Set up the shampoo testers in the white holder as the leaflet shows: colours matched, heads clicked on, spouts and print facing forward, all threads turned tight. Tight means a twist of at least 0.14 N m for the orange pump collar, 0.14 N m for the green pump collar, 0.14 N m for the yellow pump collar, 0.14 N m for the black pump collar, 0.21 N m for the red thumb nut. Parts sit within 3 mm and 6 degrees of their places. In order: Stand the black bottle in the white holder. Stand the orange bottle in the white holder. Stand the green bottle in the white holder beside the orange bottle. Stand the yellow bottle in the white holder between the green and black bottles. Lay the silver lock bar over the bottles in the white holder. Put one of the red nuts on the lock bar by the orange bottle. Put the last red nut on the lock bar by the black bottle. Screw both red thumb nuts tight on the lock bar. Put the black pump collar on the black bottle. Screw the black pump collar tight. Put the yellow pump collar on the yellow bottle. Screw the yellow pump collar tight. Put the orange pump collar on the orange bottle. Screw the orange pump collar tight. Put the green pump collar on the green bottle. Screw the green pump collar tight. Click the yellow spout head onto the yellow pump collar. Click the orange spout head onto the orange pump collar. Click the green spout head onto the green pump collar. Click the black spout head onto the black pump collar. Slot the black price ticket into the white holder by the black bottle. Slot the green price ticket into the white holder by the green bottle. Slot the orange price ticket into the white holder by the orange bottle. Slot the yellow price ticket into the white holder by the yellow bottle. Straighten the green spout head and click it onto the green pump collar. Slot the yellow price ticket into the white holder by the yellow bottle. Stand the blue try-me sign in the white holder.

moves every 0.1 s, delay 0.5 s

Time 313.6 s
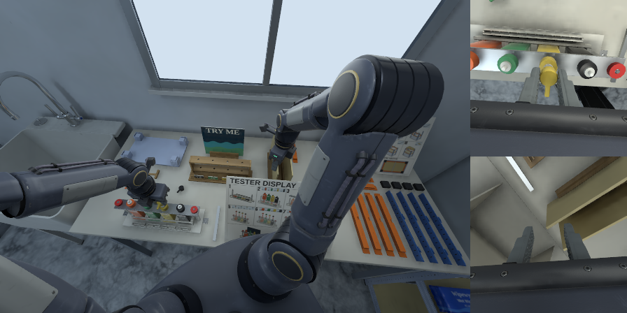C552 R541648356500600500557500582041e545533302 L430659320501600508599500490023e407545264 E475552

L500506499
L500507498
L500509498
L500509499
L500509499
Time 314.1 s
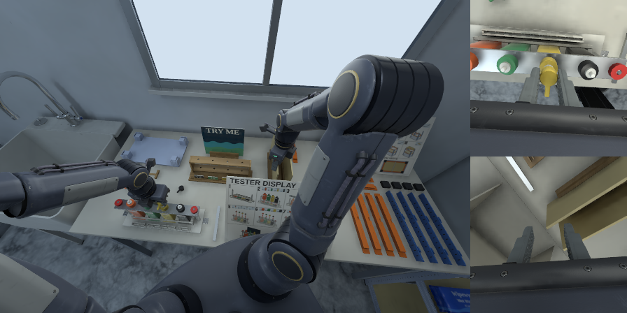C552 R541648356500600500557500582041e545533302 L430660320501600508599500490023e407545265 E475552

hold
hold
L500504498
L500502498
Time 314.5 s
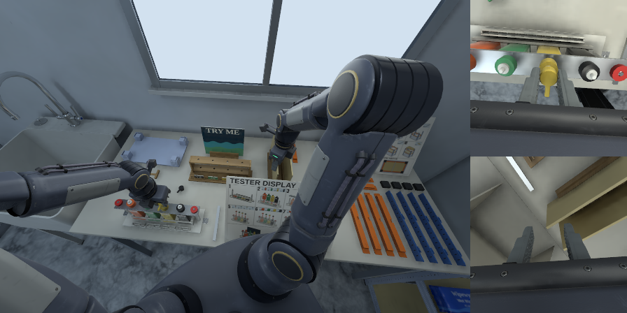C552 R541648357500600500557500582041e544534302 L430662320501600509599500490023e407546267 E475552

L500499498
L500497498
hold
hold
hold
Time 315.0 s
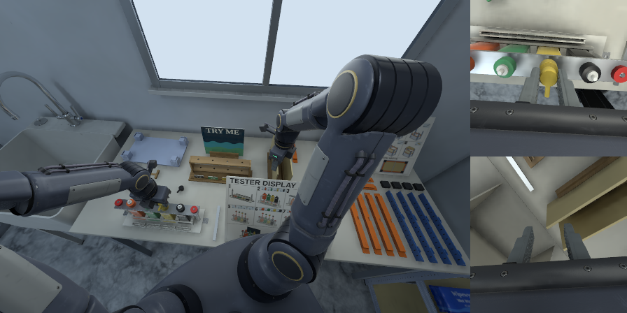C552 R541648357500600500557500582041e544534302 L430662320501600509599500490023e407546267 E475552

L500498499500500500513
hold
hold
hold
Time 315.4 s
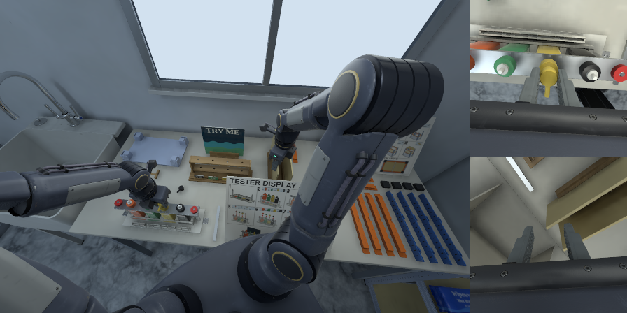C552 R541648356500600500557500582041e545533301 L430662320501600508599500490023e407546266 E475552

hold
hold
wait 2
L500492499
L497484501500501500508
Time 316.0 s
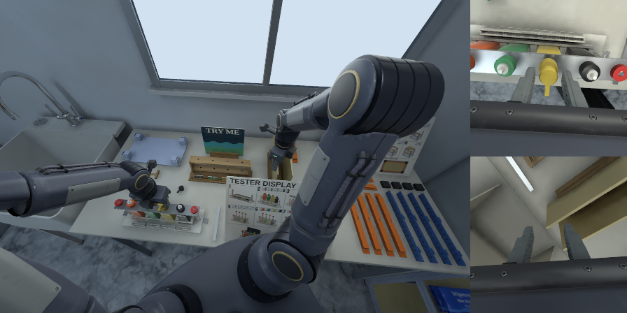C552 R541648356500600500557500582041e545533302 L430661320501600508599500490036e407546266 E475552

L483482510499508500500
L468486521499515500500
L457495528499519500500
L453503530498520501500
L455512529498521501500e475529518
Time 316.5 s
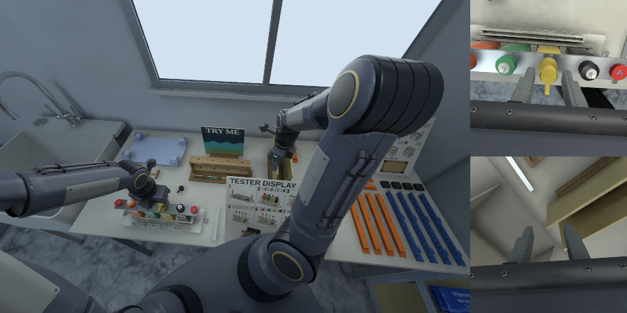C552 R541648356500600500557500582041e545533302 L430658320501600508599500489036e407545264 E475552

L456518529499521501500
L457523527499521501500
L459527527499522502500
L460530526500522502500
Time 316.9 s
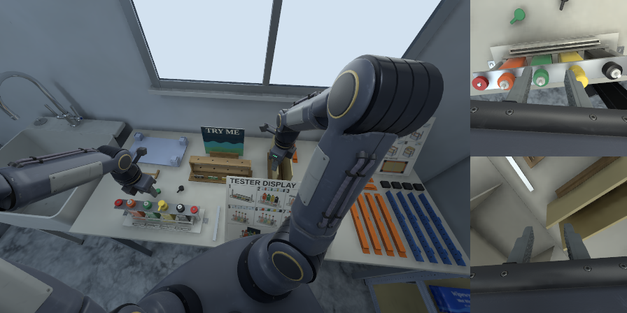C552 R541648357500600500557500582041e545533302 L414655331503600505594499465044e399551266 E475552

L461531525500521502500
L460532525500522502500
L463531525500521502500
L470526520500517502500
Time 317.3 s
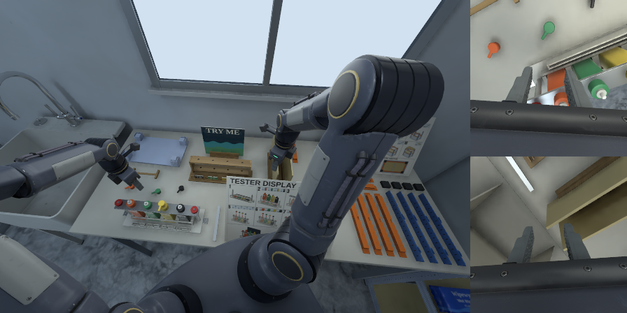C552 R541648356500600500557500582041e545533302 L395665343503600502578499438044e390566275 E475552

L478519515500513502500
L489509508
L497502503501502501500
hold
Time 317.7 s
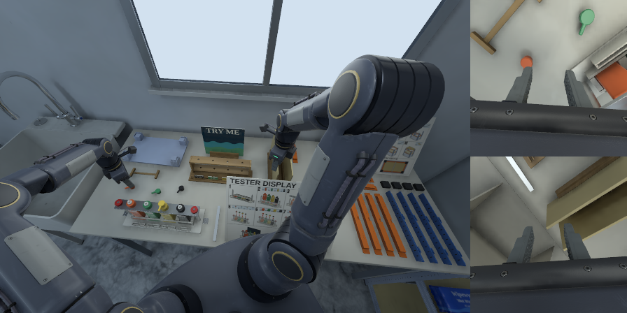C552 R541648356500600500557500582041e545533301 L379678354502600500556499417044e385584284 E475552

hold
hold
hold
hold
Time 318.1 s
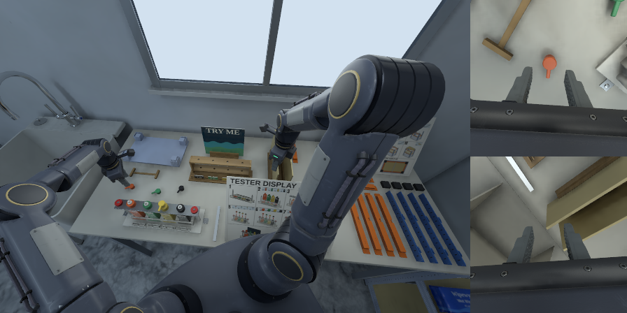C552 R541648356500600500557500582041e545533301 L373684358500600500546500411044e385592287 E475552

hold
L501499499
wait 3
L500507498500501500500
L500515497
L500522497500501500500
L500524498500501500500
L500523498
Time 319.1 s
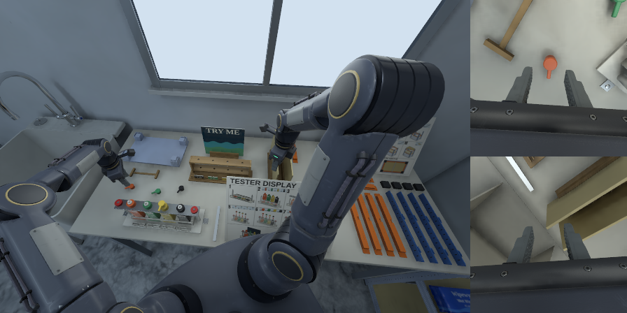C552 R541648356500600500557500582041e545533301 L373683358500600500546500411044e385592287 E475552

L500519499
L500512499
hold
hold
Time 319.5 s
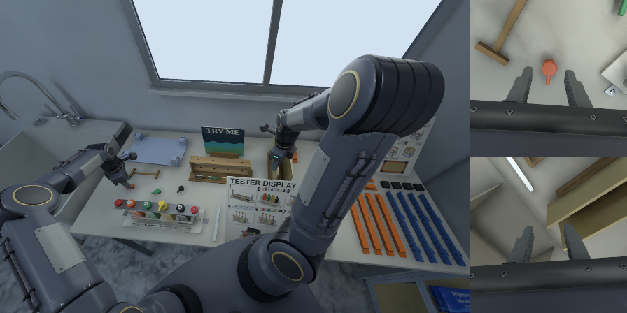C552 R541648356500600500557500582041e545533301 L373692357500600500544500410044e385597289 E475552

L501498499500500500471
hold
hold
hold
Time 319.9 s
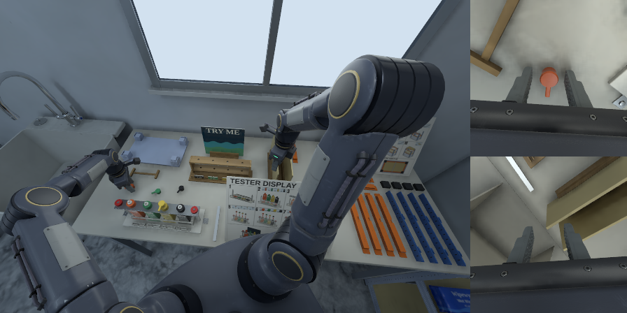C552 R541648356500600500557500582041e545533301 L373697357500600500544500410044e385600290 E475552

hold
hold
hold
hold
L500493498
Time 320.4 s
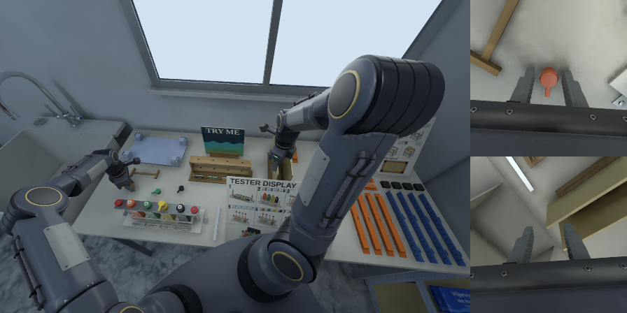C552 R541648356500600500557500582041e545533301 L373697357500600500544500410025e385600290 E475552

L502484496500497500500
L508471489500489500500e496474488
L513461481500481500500
L516456477500477500500
L518456476500476500500
L519458474500476499500
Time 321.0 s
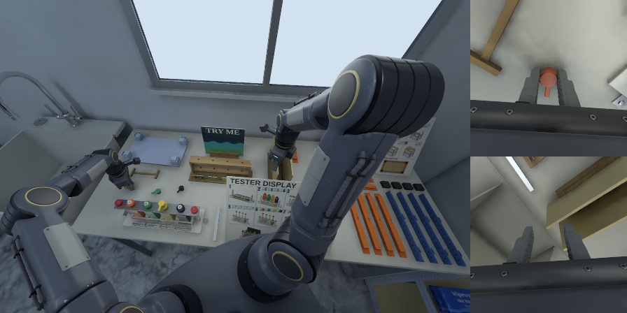C552 R541648356500600500557500582041e545533301 L373694357500600500545500411023e385598289 E475552

L519459472499475499500
L521462470499474499500
L524465468500474500500
L526469465500473500500
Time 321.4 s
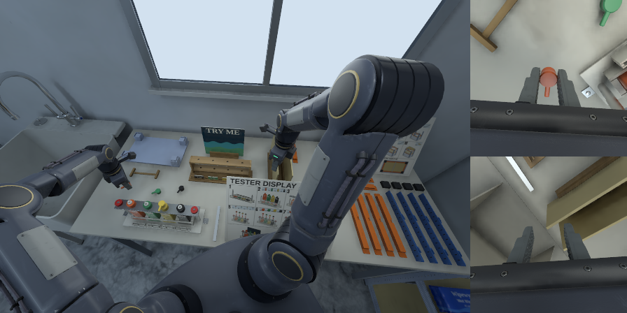C552 R541648356500600500557500582041e545533302 L378680350500600501567501426023e385579281 E475552

L526473464499474499500
L522481469499479499500
L516488477500485499500
L509493487500491500500
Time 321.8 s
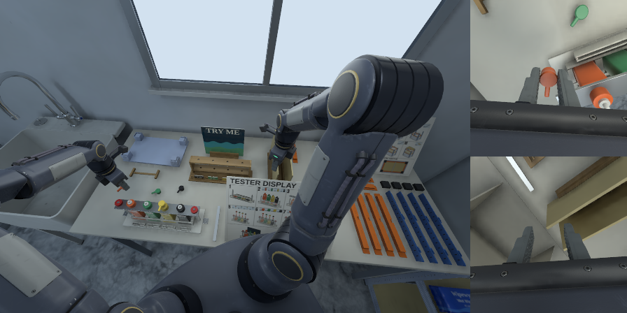C552 R541648356500600500557500582041e545533302 L386664338500600500589500454023e390561270 E475552

hold
hold
hold
hold
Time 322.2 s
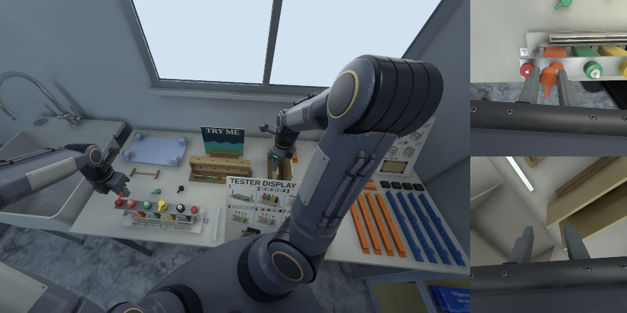C552 R541648356500600500557500582041e545534302 L396654325500600500599500486023e396550260 E475552

L500502499
L500505499
L500508499500500499500
L500510499
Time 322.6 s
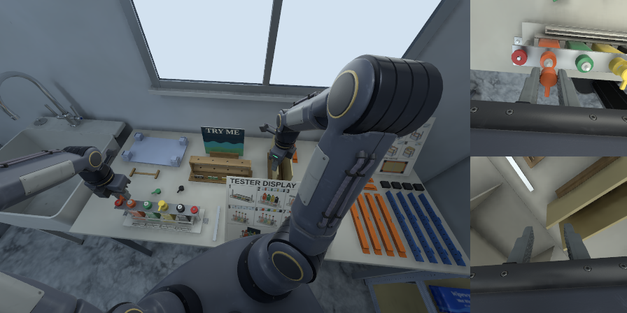C552 R541648356500600500557500582041e545534302 L397653323500600500600500491023e397549259 E475552

L500511499
L500511499
L500509499
L500508499
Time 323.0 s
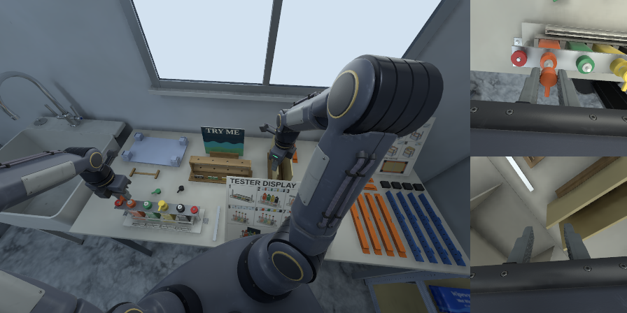C552 R541648356500600500557500582041e545533302 L397655323500600500600500491023e396550260 E475552

L500508499e495506503
L500509499
L500510499
L500509499
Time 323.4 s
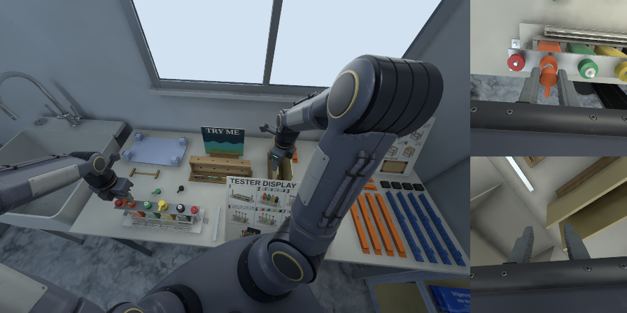C552 R541648356500600500557500582041e545533302 L397660323501600500600499491023e395552262 E475552

L500506498
L500506498
hold
hold
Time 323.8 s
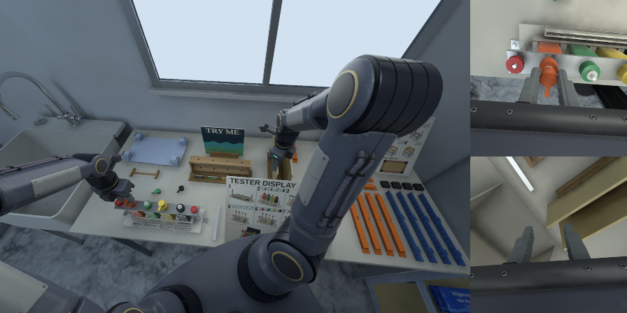C552 R541648357500600500557500582041e544534302 L397662324501600500600499491023e394553263 E475552

L500501498
L500498498
L500497499
hold
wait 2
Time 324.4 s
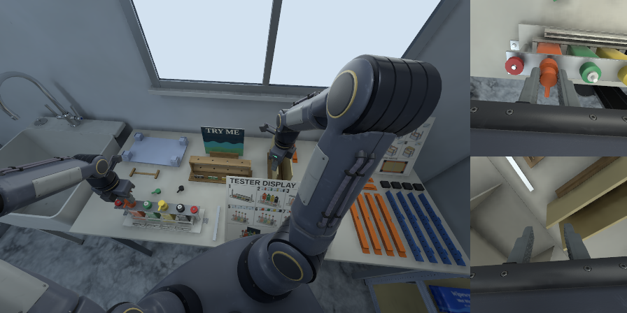C552 R541648357500600500557500582041e544534302 L397662324501600500600499491023e394553263 E475552

L500498499500500500513
hold
hold
hold
hold
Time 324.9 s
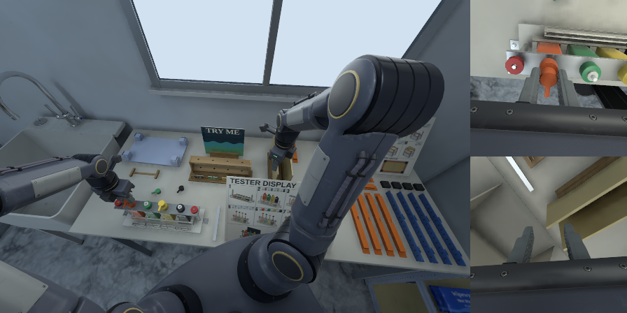C552 R541648356500600500557500582041e545533302 L397662323501600500600499491023e394553263 E475552

hold
L501492499
L502486502500503500508
L507491519500515500500
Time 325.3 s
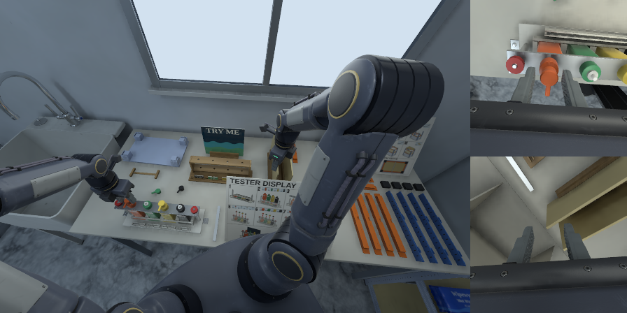C552 R541648356500600500557500582041e545533302 L397661323501600500600499491036e394553262 E475552

L513505536500528501500
L515523542500535501500
L514535540500537500500
L512543534501538500500
L510544529501536500500
L508537523501529501500
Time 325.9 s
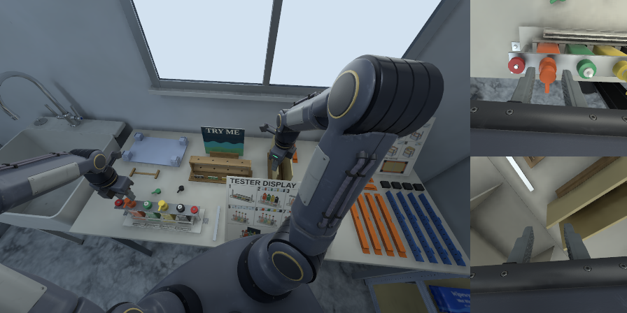C552 R541648357500600500557500582041e545533302 L400659331501600500596499470036e394555267 E475552

L506527516501520501500
L504515508501511500500
L501505502501504500500
hold
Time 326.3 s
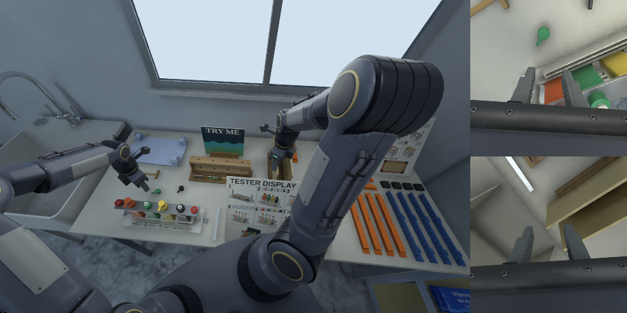C552 R541648356500600500557500582041e545533301 L405674345501600499571499430042e392572283 E475552

hold
hold
hold
hold
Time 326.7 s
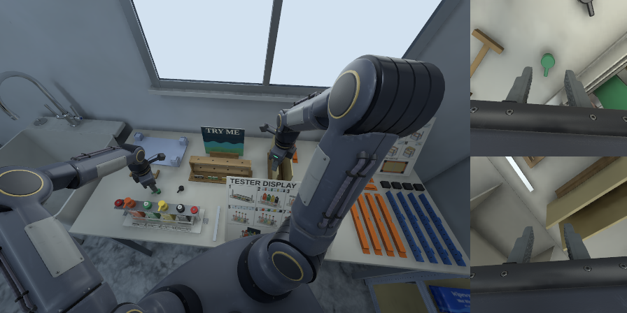C552 R541648356500600500557500582041e545533301 L407683351500600500551500414044e393579288 E475552

L499499499
hold
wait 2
L501507499500503500500
L501515498500505500500
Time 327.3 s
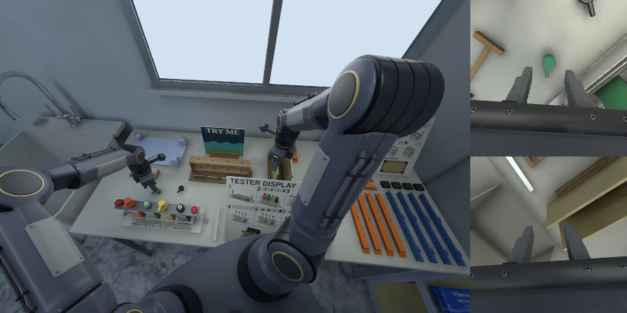C552 R541648356500600500557500582041e545533301 L407683351500600500551500414044e393579289 E475552

L500523498500505500500
L499524499
L500523499e497518506
L500518499
L500511499
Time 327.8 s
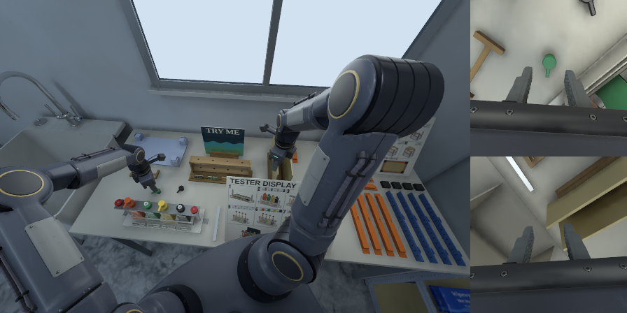C552 R541648356500600500557500582041e545533302 L407686351500600500549500413044e392581290 E475552

hold
hold
L500499499500500500471
hold
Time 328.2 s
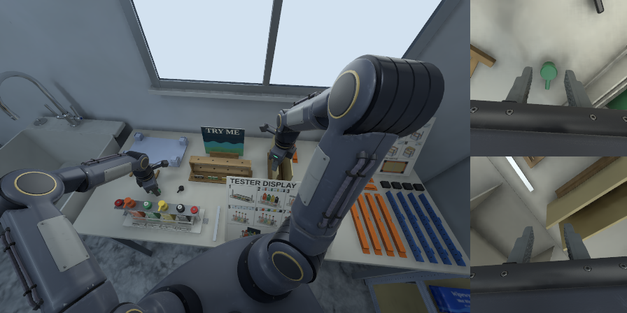C552 R541648356500600500557500582041e545533302 L406696351500600500546500411044e392588292 E475552

hold
hold
hold
hold
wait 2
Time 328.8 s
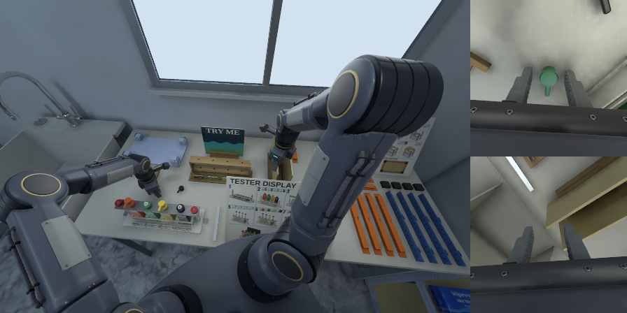C552 R541648356500600500557500582041e545533302 L406697351500600500546500411044e392589292 E475552

hold
hold
L500493499
L501484497500499500500
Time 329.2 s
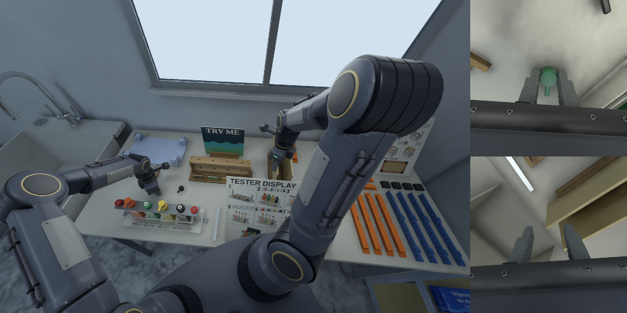C552 R541648356500600500557500582041e545533302 L406697351500600500546500411023e392589292 E475552

L502471492500493500490
L504460486500486500500
L504454483500483500500
L504454481500482500500
L505455480500481500500
L505456479500479499500
L506459475499475499500
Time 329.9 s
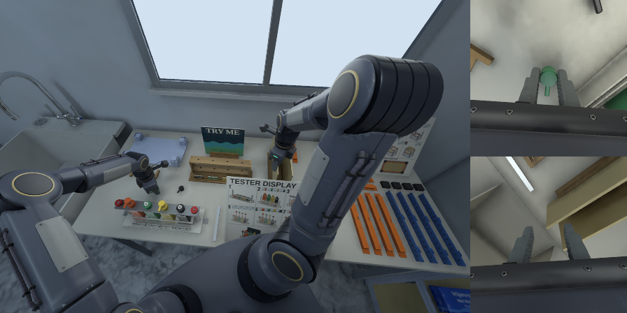C552 R541649356500600500557500582041e545533301 L407689349500600500552500414023e392579288 E475552

L507464470499472499500
L508470466500469500500e510471469
L508477465500468500500
L507487470499473500500
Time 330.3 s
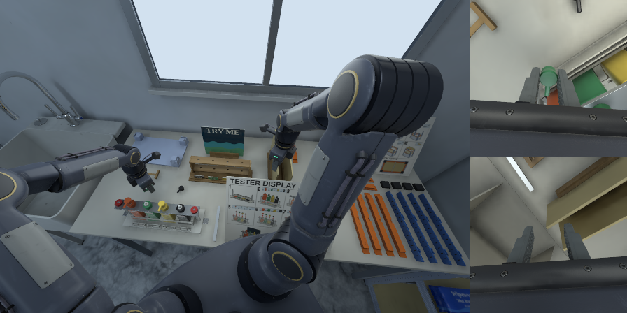C552 R541649356500600500557500582041e545534302 L409670341499600501573501432023e395563277 E475552

L505493478499480499500
L503497489500490500500
L501498496500496500500
hold
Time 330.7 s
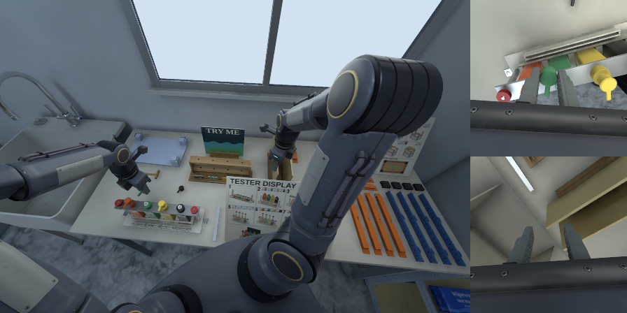C552 R541648356500600500557500582041e545534302 L412656329500600501595500467023e399550264 E475552

L500500499
hold
hold
L500502499500501500500
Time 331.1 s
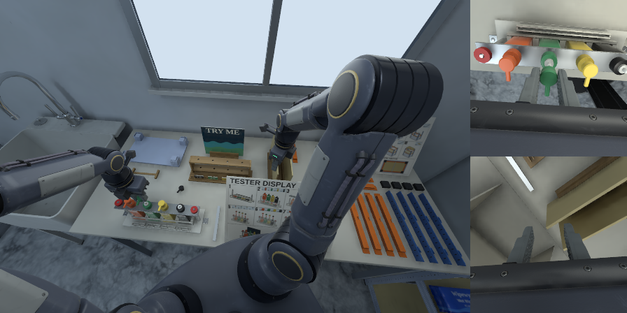C552 R541648357500600500557500582041e545533302 L414653322500600500600500491023e401546260 E475552

L500505498
L500508498
L500510498
L500511499
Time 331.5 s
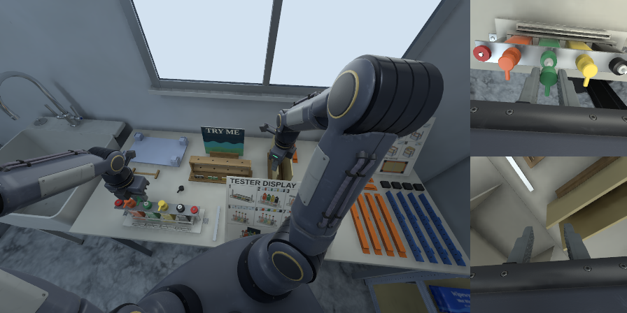C552 R541648356500600500557500582041e545533302 L414653321500600500600500492023e401546261 E475552

L501511499
L501509499
L500508499
L500508499
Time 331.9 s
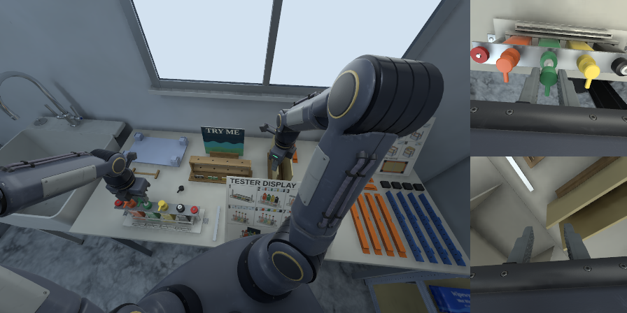C552 R541648356500600500557500582041e545533302 L414657321500600500600500491023e401548262 E475552

L500509499500500499500
L500510499
L500509498
L500506498
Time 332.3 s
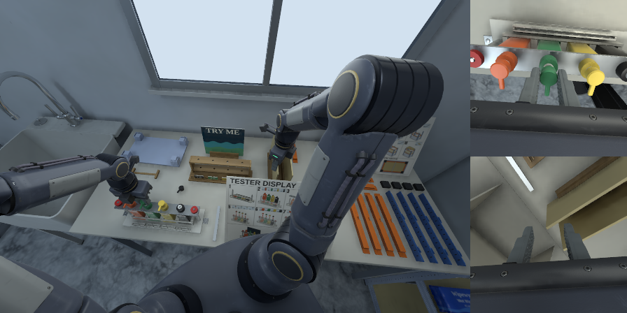C552 R541648356500600500557500582041e545534302 L414660321500600500600500491023e400549265 E475552

hold
L500506498500500500500
hold
hold
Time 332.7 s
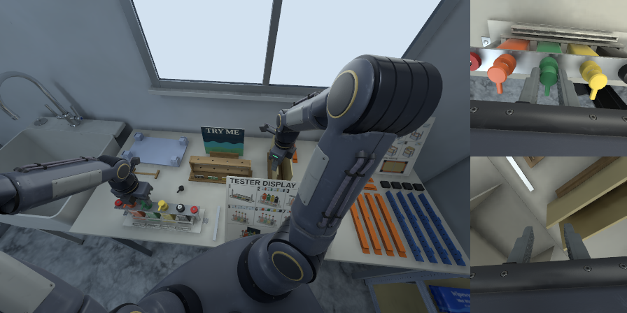C552 R541648357500600500557500582041e544534302 L414662322501600500600499491023e399550266 E475552

L500504498
L500501498
L500499498
L500497498
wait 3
L500498499500500500513
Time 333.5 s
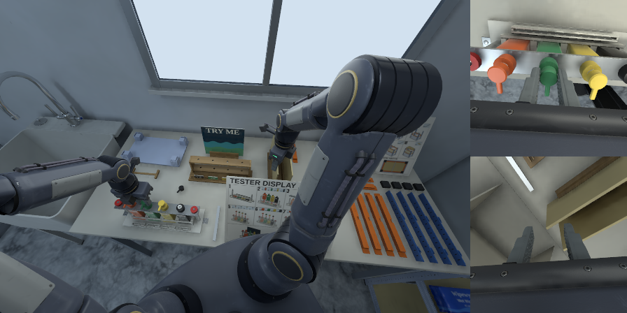C552 R541648357500600500557500582041e545534302 L414662321501600500600499491023e400550265 E475552

hold
hold
hold
hold
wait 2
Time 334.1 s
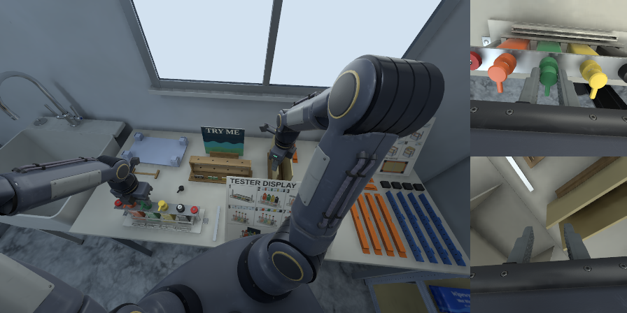C552 R541648356500600500557500582041e545533302 L414662321501600500600499491029e400550265 E475552

hold
L500492499
L502486502500501500508
L510486515500505500500
L519494530500509500500
L524508538500512500500
L525522540500513501500
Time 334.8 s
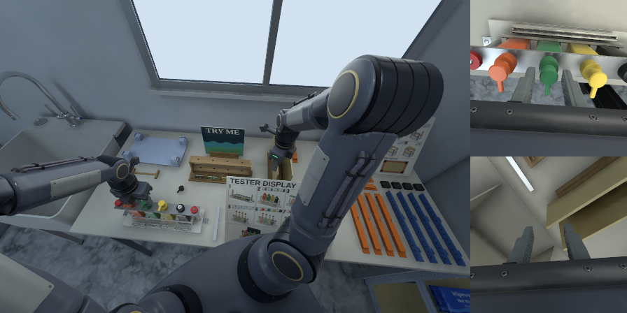C552 R541648356500600500557500582041e545533302 L414660321501600500600499491036e400549264 E475552

L523532537500512501500
L521535534501512500500
L520538532501512500500
L519538530501511500500e509538535
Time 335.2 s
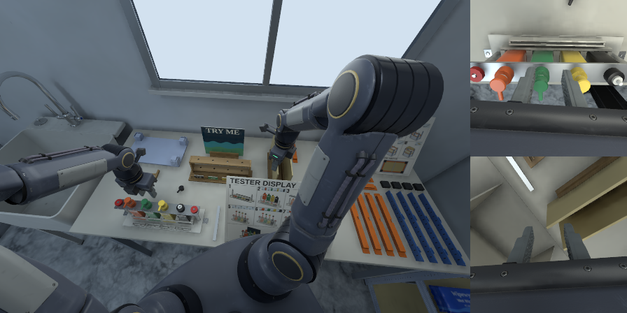C552 R541648357500600500557500582041e545533302 L421660334501600500597499477044e402552272 E475552

L515533524501510500500
L510524517501507500500
L506511509501504500500
L502503502
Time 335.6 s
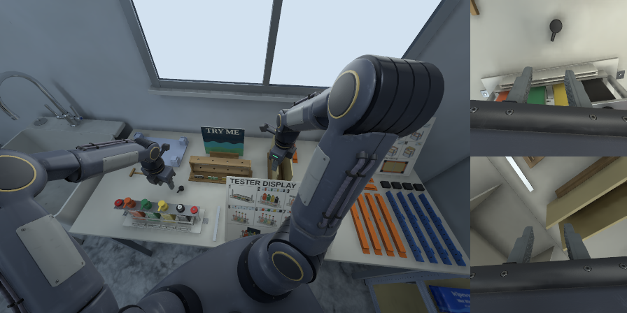C552 R541648356500600500557500582041e545533301 L430675349500600499592500461044e406566290 E475552

hold
hold
L499507499
L499516499
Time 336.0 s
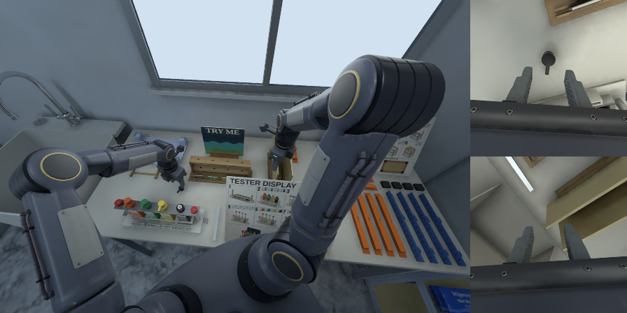C552 R541648356500600500557500582041e545533301 L434683355500600499588500453044e409576298 E475552

L499522499
L500524499
L500523499
L500519499
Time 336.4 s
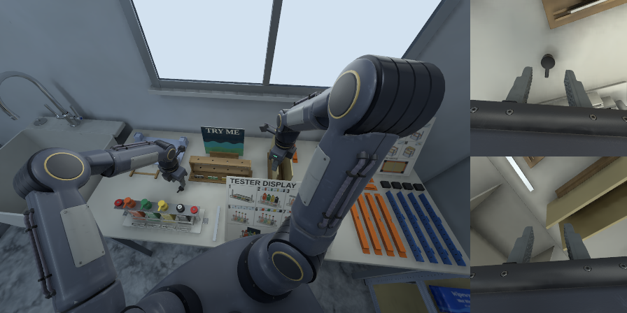C552 R541648356500600500557500582041e545533301 L434685355500600500588500452044e409577299 E475552

L499511499501501501500
hold
L500499498500500500500
L500499499500500500471
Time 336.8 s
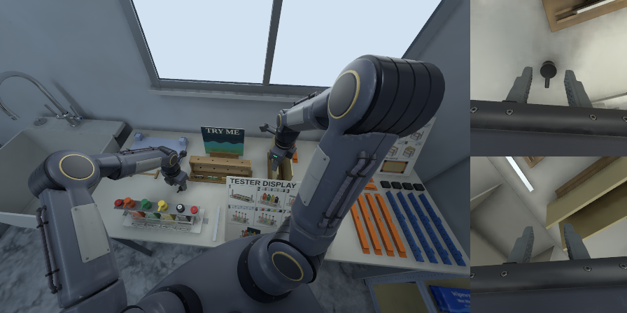C552 R541648356500600500557500582041e545533301 L434694355500600500588500453044e410583302 E475552

L500499499500500500500
hold
hold
hold
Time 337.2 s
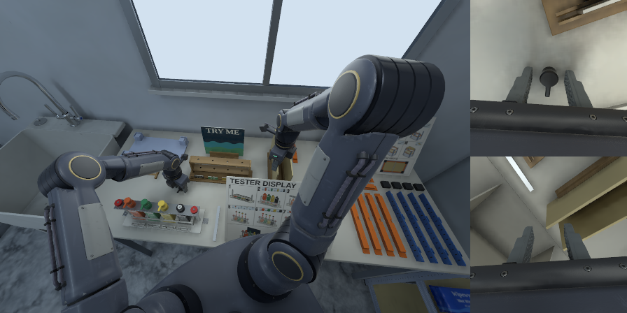C552 R541648356500600500557500582041e545533301 L434697355500600500588500452044e410585303 E475552

hold
hold
hold
L500492499
L500481498500499500500
